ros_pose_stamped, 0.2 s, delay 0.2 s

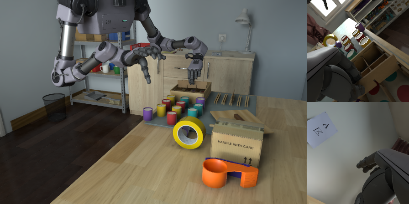R 475 -245 296, 80 -29 -53, 53 -7 84, 96, tips 15 -12 123, 26 105 124, 5 106 125, -16 106 122, -40 102 103. L 364 309 96, 7 -9 -99, -15 98 -10, 0, tips 15 -41 123, 21 -53 124, 5 -53 125, -12 -42 56, -28 -40 52. Base. Camera 979 -981 496, -54 77 -35, 82 57 -2
right_pose: {position: {x: 0.4751, y: -0.2449, z: 0.2955}, orientation: {x: 0.687, y: 0.541, z: 0.255, w: 0.412}}
right_gripper: {position: 0.0960}
right_thumb: {thumb_x: 0.0150, thumb_y: -0.0120, thumb_z: 0.1231}
right_index: {index_x: 0.0259, index_y: 0.1054, index_z: 0.1244}
right_middle: {middle_x: 0.0050, middle_y: 0.1063, middle_z: 0.1253}
right_ring: {ring_x: -0.0161, ring_y: 0.1062, ring_z: 0.1217}
right_little: {little_x: -0.0397, little_y: 0.1020, little_z: 0.1032}
left_pose: {position: {x: 0.3645, y: 0.3087, z: 0.0963}, orientation: {x: -0.076, y: 0.995, z: -0.050, w: 0.032}}
left_gripper: {position: 0.0000}
left_thumb: {thumb_x: 0.0146, thumb_y: -0.0408, thumb_z: 0.1233}
left_index: {index_x: 0.0210, index_y: -0.0534, index_z: 0.1245}
left_middle: {middle_x: 0.0050, middle_y: -0.0526, middle_z: 0.1248}
left_ring: {ring_x: -0.0117, ring_y: -0.0420, ring_z: 0.0559}
left_little: {little_x: -0.0276, little_y: -0.0395, little_z: 0.0515}
base: {forward: 0.0000, left: 0.0000, turn_left: 0.000}

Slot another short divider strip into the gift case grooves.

right_pose: {position: {x: 0.4752, y: -0.2448, z: 0.2955}, orientation: {x: 0.687, y: 0.541, z: 0.256, w: 0.412}}
left_pose: {position: {x: 0.3633, y: 0.3092, z: 0.0835}, orientation: {x: -0.077, y: 0.996, z: -0.051, w: 0.013}}
left_thumb: {thumb_x: 0.0178, thumb_y: -0.0628, thumb_z: 0.1129}
left_index: {index_x: 0.0199, index_y: -0.0427, index_z: 0.1197}
left_middle: {middle_x: 0.0050, middle_y: -0.0410, middle_z: 0.1187}
left_ring: {ring_x: -0.0116, ring_y: -0.0421, ring_z: 0.0558}
left_little: {little_x: -0.0274, little_y: -0.0396, little_z: 0.0514}
base: {forward: 0.0000, left: -0.0002, turn_left: 0.000}
